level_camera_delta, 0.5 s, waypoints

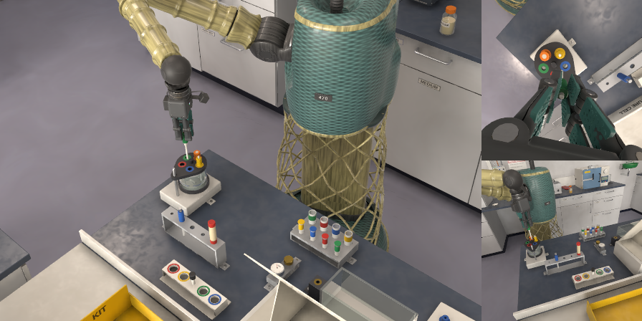R -234 1283 1570, 0 100 -1, -17 -1 -99, 12. Base. Camera 1556, -3 67 74, 100 5 0

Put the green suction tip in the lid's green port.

R490518546501492500488 B500500500
